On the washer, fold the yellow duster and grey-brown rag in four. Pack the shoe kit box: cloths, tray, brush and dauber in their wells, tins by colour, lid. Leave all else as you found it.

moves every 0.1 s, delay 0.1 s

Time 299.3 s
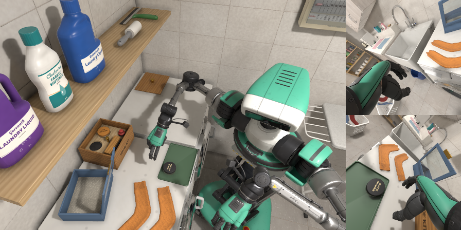C544 R484737428488599505458500409080t515499624i524594625m506594625r490541566l479539559e525701528 L541707333493600495577509563029t515475625i523431625m506431625r490460567l479461559e637683311

R534517473500495499500
R521511483
R511506491
hold
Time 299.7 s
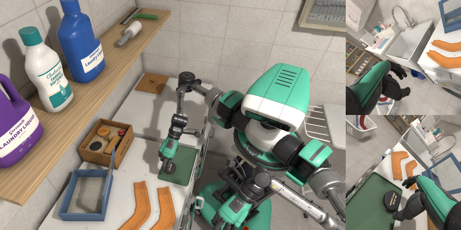C544 R496743418489599505463500407080t515499624i524594625m506594625r490541566l479539559e520699523 L541708333493600495577509563029t515475625i523431625m506431625r490460567l479461559e637683311

hold
hold
R500504500
R501510500
R501518500
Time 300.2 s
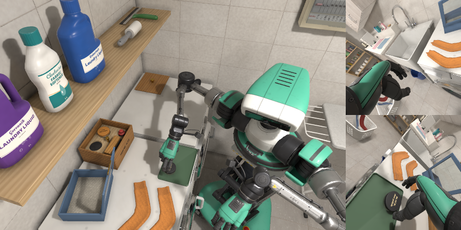C544 R497744418489599505463500407080t515499624i524594625m506594625r490541566l479539559e519699523 L541707333493600495577509563029t515475625i523431625m506431625r490460567l479461559e637683311

R501522500
R500523500
R500520500
R500514500
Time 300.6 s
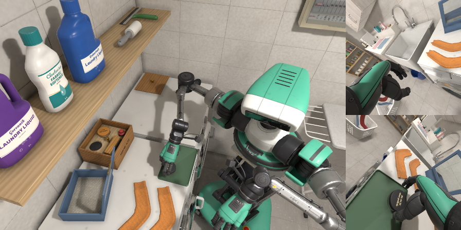C544 R497752418489599505463500407080t515499624i524594625m506594625r490541566l479539559e519700523 L541707333493600495577509563029t515475625i523431625m506431625r490460567l479461559e637683311

R501508500
R500503500
R500501500
hold
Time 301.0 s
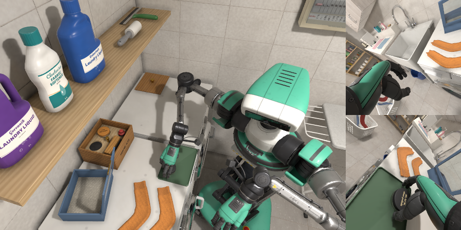C544 R497756418489599505463500407080t515499624i524594625m506594625r490541566l479539559e519700523 L541707333493600495577509563029t515475625i523431625m506431625r490460567l479461559e637683311

hold
R498500502t500505500i500495500m500495500
R496500503
Ri500495500m500495500
Rt500504500i500495500m500495500
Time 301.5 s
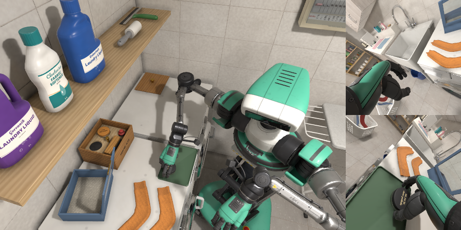C544 R496756418489599505463500407073t515503624i524591625m506591625r490541566l479539559e519700523 L541707333493600495577509563029t515475625i523431625m506431625r490460567l479461559e637683311

Rt500504500i500495500m500495500
Rt500504500i500495500m500495500
Rt500504500i500495500m500495500
R500499501t500499500i500495500m500495500
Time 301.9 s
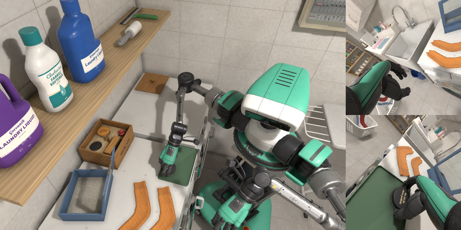C544 R496756419489599505463500407064t515507624i524585625m506585625r490541566l479539559e520700523 L541707333493600495577509563029t515475625i523431625m506431625r490460567l479461559e637683311

Rt500501500i500499500m500499500
Rt500506500i500499500m500499499r500500499
Rt501513500i500498500m500498499r500500497l500500498
Rt501514500i500495500m500496499l501500497
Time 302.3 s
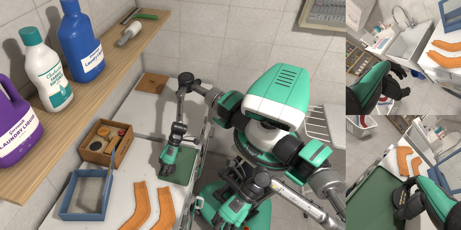C544 R496756419489599505463500407062t515506624i524584625m506583625r490541566l479539559e520700523 L541707333493600495577509563029t515475625i523431625m506431625r490460567l479461559e637683311

Rt501512500m500495500r500500497
Ri499493499m500493499r500500497l501501497
Rt500511499i499492500r500500497
Ri499493500r500500497l500500498
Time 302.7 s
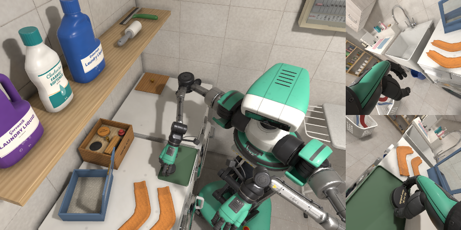C544 R496756419489599505463500407060t515509625i524584625m506583625r490540562l479539556e520700523 L541707333493600495577509563029t515475625i523431625m506431625r490460567l479461559e637683311

Rm500494499r500500497l500500498
hold
Rt501512499r500501497l500501498
hold
hold
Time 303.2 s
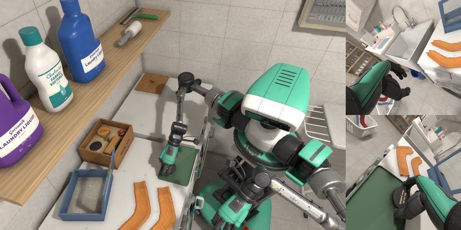C544 R496756419489599505463500407060t515508624i524583625m506583625r490541558l479540552e520700523 L541707333493600495577509563029t515475625i523431625m506431625r490460567l479461559e637683311

R500495500r500501499l500501499
R499489500
R494477502
R486467504r499501499
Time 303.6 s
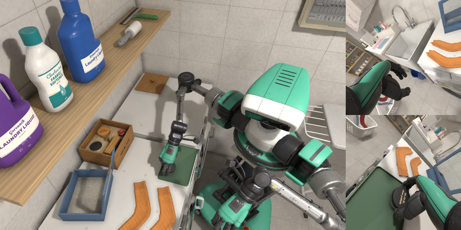C544 R496754419489599505463500407060t515508624i524583625m506583625r490542557l478541551e520700523 L541707333493600495577509563029t515475625i523431625m506431625r490460567l479461559e637683311

R475458507
R466455509500501500500
R457459511500504500500
R450466513500507500500
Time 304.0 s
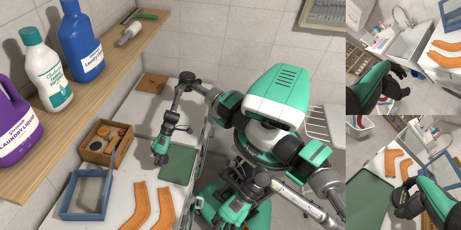C544 R485737422489599505462500408060t515508624i524583626m506583625r489542556l478541551e520699524 L541707333493600495577509563029t515475625i523431625m506431625r490460567l479461559e637683311

R444475515500511500500
R440482516500514500500
R438487517500516500500
R437488517500516501500
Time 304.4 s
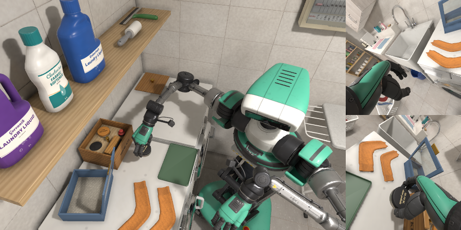C544 R462728428491599506448500415060t515508624i524583626m506583625r489542556l478541551e517697521 L541707333493600495577509563029t515475625i523431625m506431625r490460567l479461559e637683311

R437490517500515501500e485491483
R438492516501512501500e484490480
R439495516501508501500e484490478
R440500516e484492476
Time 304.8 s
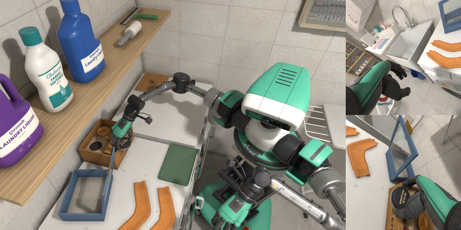C544 R437724434492599508433501426060t515508624i524583626m506583625r489543556l478541551e511693514 L541707333493600494577509563029t515475625i523431625m506431625r490460567l479461559e638683311

R439501516
R440502516
R446505515
R452509513
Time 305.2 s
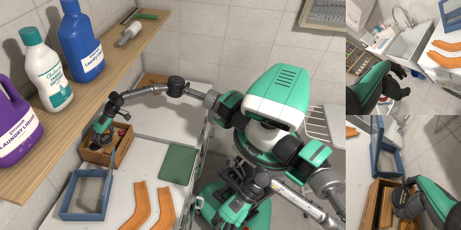C544 R414725441493599508432501427060t515508624i524583626m506583625r489543556l478541551e504690501 L541707333493600495577509563029t515475625i523431625m506431625r490460567l479461559e637684311

R463512510
R475514507
R487512504
R494508502
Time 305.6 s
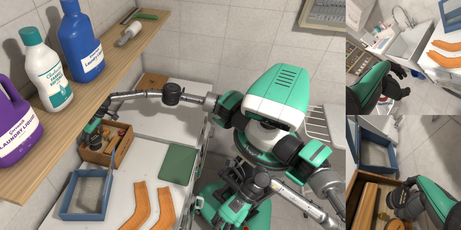C544 R400730444492599508432501427060t515508624i524583626m506583625r489543556l478541551e498691486 L541708333493600495577509563029t515475625i523431625m506431625r490460567l479461559e637683311

R498503501
R500501500
hold
hold
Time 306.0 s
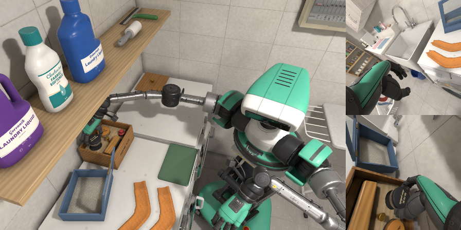C544 R400731445491599508432500427060t515508624i524583626m506583625r489543556l478541551e498692484 L541707333493600495577509563029t515475625i523431625m506431625r490460567l479461559e637683311

hold
R499502500
R499504500
R498508500
R498511501
